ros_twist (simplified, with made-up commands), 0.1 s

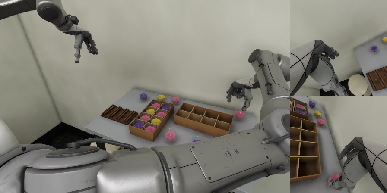R 735 -520 893, 0 3 -100, 74 67 3, 39, tips 12 12 134, 16 89 136, 7 47 80, -11 44 71. L 631 133 1114, 0 0 -100, -100 0 0, 104, tips 9 10 133, 25 -112 135, 6 -113 135, -11 -113 131. Base. Camera 13 -375 1339, 80 31 -52, 33 -94 -6

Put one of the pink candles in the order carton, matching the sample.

right_twist: {linear: {x: 0.023, y: -0.043, z: -0.019}, angular: {x: -0.06, y: 0.05, z: -0.73}}
right_gripper: {position: 0.038}
right_thumb: {thumb_x: 0.002, thumb_y: 0.032, thumb_z: 0.000}
right_index: {index_x: 0.000, index_y: -0.028, index_z: 0.000}
right_middle: {middle_x: 0.000, middle_y: 0.000, middle_z: 0.000}
right_ring: {ring_x: 0.000, ring_y: 0.000, ring_z: 0.000}
left_twist: {linear: {x: 0.000, y: 0.000, z: 0.000}, angular: {x: 0.00, y: 0.00, z: 0.00}}
left_gripper: {position: 0.104}
left_thumb: {thumb_x: 0.000, thumb_y: 0.000, thumb_z: 0.000}
left_index: {index_x: 0.000, index_y: 0.000, index_z: 0.000}
left_middle: {middle_x: 0.000, middle_y: 0.000, middle_z: 0.000}
left_ring: {ring_x: 0.000, ring_y: 0.000, ring_z: 0.000}
cmd_vel: {linear: {x: 0.000, y: 0.000}, angular: {z: 0.00}}
